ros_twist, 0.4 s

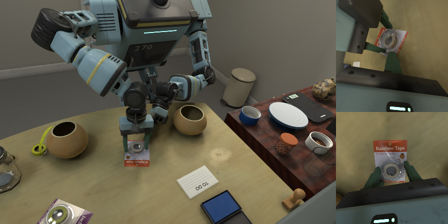R 576 -281 22, 20 -6 -98, -22 -98 1, 64. L 547 -224 17, 50 -62 -60, -71 9 -70, 0. Camera 1047 -499 642, -62 44 -64, 48 87 13

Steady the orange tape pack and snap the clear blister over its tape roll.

right_twist: {linear: {x: -0.001, y: 0.000, z: -0.029}, angular: {x: 0.00, y: 0.00, z: 0.00}}
right_gripper: {position: 0.054}
left_twist: {linear: {x: 0.000, y: 0.000, z: 0.000}, angular: {x: 0.00, y: 0.00, z: 0.00}}
left_gripper: {position: 0.000}
